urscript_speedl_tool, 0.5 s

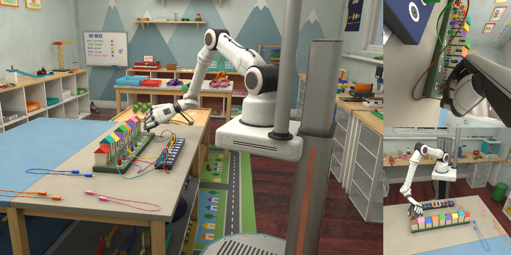R -244 520 1761, -71 59 38, -54 -10 -84, 0, tips 24 51 154, 26 80 157, 9 65 88, -14 61 79, -31 59 72. Base. Camera 1338, 0 28 96, 100 -2 0

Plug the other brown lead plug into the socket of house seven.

speedl(in_tool([0.011, -0.003, 0.002, 0.00, 0.00, 0.00]), a=5)
rq_move(255)
set_thumb([0.000, 0.000, 0.000])
set_index([0.000, 0.000, 0.000])
set_middle([0.000, 0.000, 0.000])
set_ring([0.000, 0.000, 0.000])
set_little([0.000, 0.000, 0.000])
set_base([0.000, 0.000, 0.000])
